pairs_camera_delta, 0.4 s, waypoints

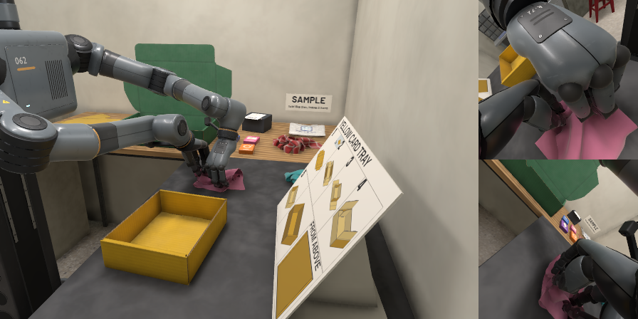R -130 36 1043, 21 88 43, 26 -48 84, 0, tips 16 40 123, 24 54 125, 6 54 125, -13 48 121. L -65 69 1013, 8 84 53, 41 -52 75, 0, tips 17 -37 125, 24 -53 126, 6 -52 126, -13 -47 121. Base. Camera 444, 1 -93 -35

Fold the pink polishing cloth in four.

R: position x=+8 y=+1 z=-1 rotation rx=+0.2 ry=-2.8 rz=-0.1 thumb thumb_x=+2 thumb_y=+8 thumb_z=-3 index index_x=-1 index_y=-6 index_z=-2 middle middle_x=+0 middle_y=-3 middle_z=-1 ring ring_x=+0 ring_y=+0 ring_z=+0 | L: position x=+10 y=+0 z=+4 rotation rx=+0.0 ry=-4.0 rz=-1.4 thumb thumb_x=+2 thumb_y=-17 thumb_z=-6 index index_x=-1 index_y=+11 index_z=-4 middle middle_x=+0 middle_y=+7 middle_z=-3 ring ring_x=+0 ring_y=+0 ring_z=+0 | base forward=+0 left=+0 turn_left=+0.0
